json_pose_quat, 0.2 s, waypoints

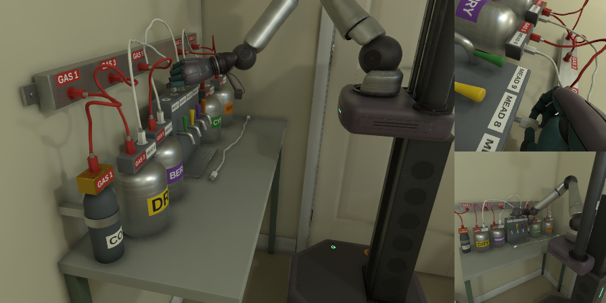R 660 144 267, 92 -16 -36, 20 98 8, 3, tips 17 34 106, 18 58 108, 6 45 63, -10 43 56, -22 41 51. Base. Camera 250 1084 508, 22 -88 -41, -97 -24 0
{"arm": {"position": [0.660, 0.144, 0.267], "rotation": [0.567, 0.106, 0.816, -0.025], "gripper": 0.003, "thumb": [0.017, 0.034, 0.106], "index": [0.018, 0.058, 0.108], "middle": [0.006, 0.045, 0.063], "ring": [-0.010, 0.043, 0.056], "little": [-0.022, 0.041, 0.051]}, "base": [0.000, 0.000, 0.000]}

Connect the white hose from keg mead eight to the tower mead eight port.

{"arm": {"position": [0.659, 0.143, 0.263], "rotation": [0.564, 0.102, 0.819, -0.028], "gripper": 0.000, "thumb": [0.022, 0.059, 0.091], "index": [0.025, 0.033, 0.086], "middle": [0.007, 0.044, 0.064], "little": [-0.021, 0.041, 0.051]}, "base": [0.000, 0.001, 0.000]}
